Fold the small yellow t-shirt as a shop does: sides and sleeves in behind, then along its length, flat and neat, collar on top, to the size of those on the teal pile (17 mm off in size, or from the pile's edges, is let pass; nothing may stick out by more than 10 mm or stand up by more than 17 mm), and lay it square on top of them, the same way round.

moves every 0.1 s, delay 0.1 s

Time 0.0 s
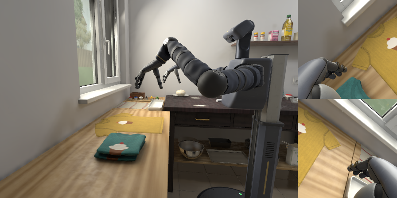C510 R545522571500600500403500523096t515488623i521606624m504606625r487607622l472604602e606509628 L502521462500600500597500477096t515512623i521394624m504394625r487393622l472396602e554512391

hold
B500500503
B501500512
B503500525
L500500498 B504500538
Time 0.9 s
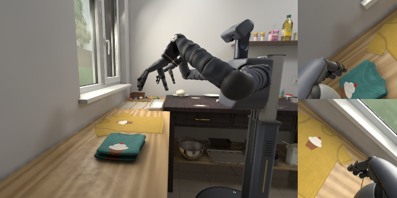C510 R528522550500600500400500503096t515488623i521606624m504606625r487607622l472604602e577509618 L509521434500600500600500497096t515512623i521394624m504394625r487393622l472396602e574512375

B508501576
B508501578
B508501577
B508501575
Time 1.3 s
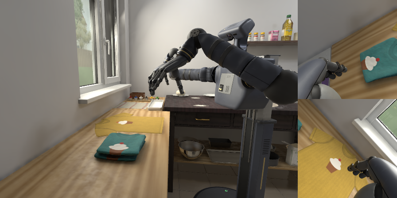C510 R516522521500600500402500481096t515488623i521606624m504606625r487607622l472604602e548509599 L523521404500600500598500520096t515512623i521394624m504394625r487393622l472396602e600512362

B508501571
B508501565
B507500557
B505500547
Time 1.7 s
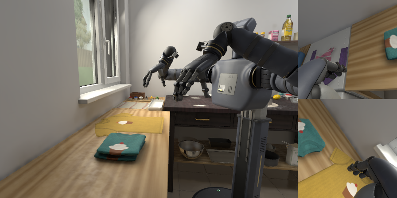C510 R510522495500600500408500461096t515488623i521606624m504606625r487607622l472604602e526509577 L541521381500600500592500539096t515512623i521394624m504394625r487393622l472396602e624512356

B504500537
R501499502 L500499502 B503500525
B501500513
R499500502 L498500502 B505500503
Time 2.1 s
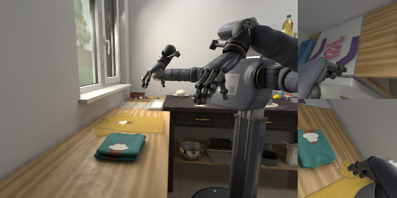C510 R509522484500600500411500454096t515488623i521606624m504606625r487607622l472604602e518509568 L549521373500600500589500546096t515512623i521394624m504394625r487393622l472396602e635512355

B518500500
B534500499
R495503497 B545500499
B549500499
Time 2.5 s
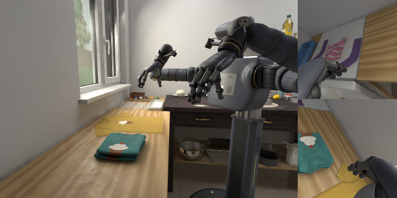C510 R499522479500600500411500454096t515488623i521606624m504606625r487607622l472604602e507509562 L538520369500600500589500546096t515512623i521394624m504394625r487393622l472396602e623512349

B544500500
B531500500
B514500499
B503500494
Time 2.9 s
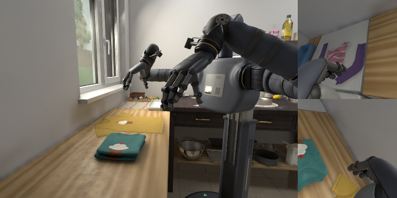C510 R485523472501600500411501454096t515488623i521606624m504606625r487607622l472604602e495509556 L524522361501600500589499546096t515512623i521394624m504394625r487393622l472396602e610512343

B501500483
B503500468
R496502501 L495502500 B506500455
B507500444
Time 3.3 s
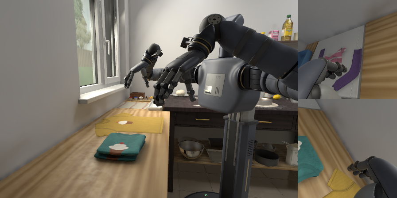C510 R485522483500600500408500462096t515488623i521606624m504606625r487607622l472604602e501509565 L514521369500600500592500538096t515512623i521394624m504394625r487393622l472396602e598512343

L498500502 B509500436
R502499502 B509499429
B509499425
B509499424
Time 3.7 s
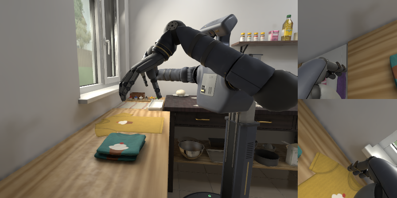C510 R484522509500600500402500482096t515488623i521606624m504606625r487607622l472604602e517509586 L489521391500600500598500518096t515512623i521394624m504394625r487393622l472396602e565512348

B510499426
B510499429
B509500436
B507500445
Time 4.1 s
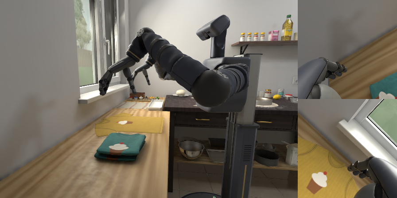C510 R488522534500600500400500503096t515488623i521606624m504606625r487607622l472604602e537509602 L469521418500600500600500497096t515512623i521394624m504394625r487393622l472396602e534512359

L501499499 B505500455
B504500466
B503500480
R500499498 L501500498
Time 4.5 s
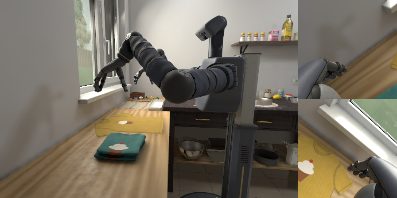C510 R493522546500600500401500514096t515488623i521606624m504606625r487607622l472604602e549509609 L461521433500600500599500487096t515512623i521394624m504394625r487393622l472396602e520512368

R499499497
R500499498
hold
hold
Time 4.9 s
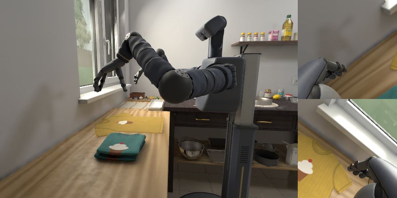C510 R493522545500600500401500514096t515488623i521606624m504606625r487607622l472604602e548509608 L461521432500600500599500487096t515512623i521394624m504394625r487393622l472396602e520512367

hold
hold
L500500499
hold
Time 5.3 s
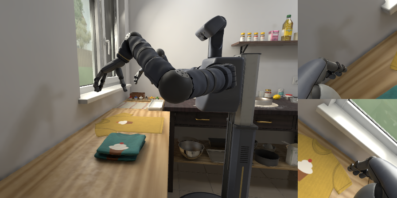C510 R493522546500600500401500514096t515488623i521606624m504606625r487607622l472604602e548509608 L461521432500600500599500487096t515512623i521394624m504394625r487393622l472396602e520512367

hold
R499500500500499500500t500505501i500495501m500494500r500494500l500496502 L501500502500501500500t500495501i500505501m500506500r500506500l500504502
R498501500t500512501i500488501m500488500r500488500l500491505 L503501504t500489501i500512501m500512500r500512500l500509505
R496502500501497500500t500512501i500487501m500488500r500488500 L505501507500503500500t500488501i500513501m500512500r500512500
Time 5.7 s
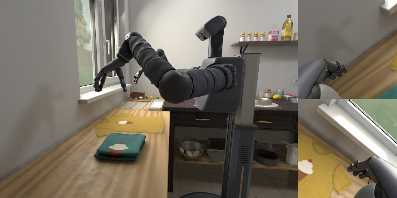C510 R492522546500600500401500513091t515494624i521599626m504600625r488600622l472600605e548509608 L462521433500600500599500486091t515507624i521401626m504400625r488399622l472400605e520512367

R494502501501495500500t500513500i500489500m500488500r500488500l501494503 L507502511500505500500t500487500i500511500m500512500r500512500l500506503
R492503501502494500500t500512500i500489500m500488500r500488500l501491503 L509503515500506500500t500488500i500511500m500512500r500512500l501509503
R490504502502493500500t500512500i500489500m500488500r500488500l501490502 L511504519500508500500t500488500i500511500m500512500r500512500l501510502
R488506501502491500500t500512500i500489500m500488500r500488500l500490501 L514505522500510500500t500488500i500511500m500512500r500512500l500510501
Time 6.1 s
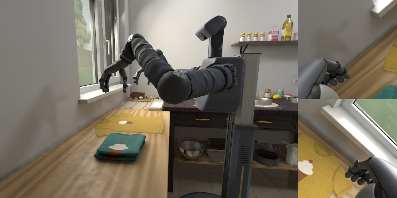C510 R489524546500600503400500504060t515509624i521584626m504584625r488584622l473588609e548510608 L465522439500600500597500477060t515491624i521416626m504416625r488415622l473412609e519513369

R486507501503490500500t500505500i500499500m500499500r500495500l500494500 L516506525500511500500t500495500i500501500m500501500r500505500l500506500
R484507501503489500500t501517498i500493499m500497499r500496500l500494500 L518507529500512500500t501483498i500507499m500503499r500504500l500506500
R482508502503487501500t500502500i500497500m500497500l500496500 L520509532500513500500t500498500i500503500m500503500
R480511502504486501500t501510498i500491499m500494499 L522510535500515500500t500490498i500509499m500506499
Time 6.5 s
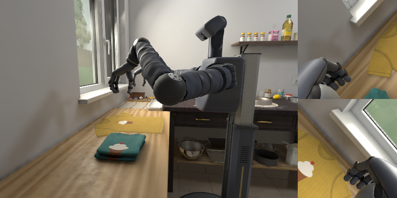C510 R482527547499600507401500487039t516523624i521576625m504579625r488578622l473580609e547512608 L473525451500600500592500460040t516477624i521424625m504421625r488422622l473420609e515515373

R479512502504485501500t499494500i500500501m500498500 L523511538500516500500t499505500i500500501m500502500
R479512502503485502500i500501500 L523512538500516499500i500499500
R480513502503485502500t499494501i500503500 L523513537500516499500t500506501i500497500
R480513502504485502500 L523513537501515500500t500503501e488506519
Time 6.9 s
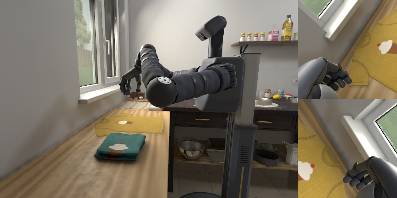C510 R473532548495599512406500465043t515518624i521576625m504576625r488577622l473579609e546516607 L483531467500600499579499439042t515482624i521424625m504424625r488423622l473421609e510518381

R480513502504485502500 L522513536501515500500
R481513502503486502500 L521514535500515500500
R481514502502486502500 L521515534500515500500
R481515502502486502500 L520515533500514500500
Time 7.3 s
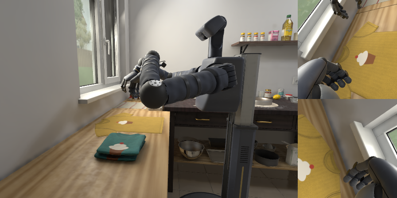C510 R464538549490598515416500446044t515517624i521576625m504576625r488577622l473579609e544518605 L493537483500600499564500423044t515483624i521424625m504424625r488423622l473421609e504521390

R482515502503486502500 L519515533501513500500
R483515502503487503500 L518515532501513500500
R483515502502487503500 L518515530500513500500
R483516502502488502500 L518516529500512500500
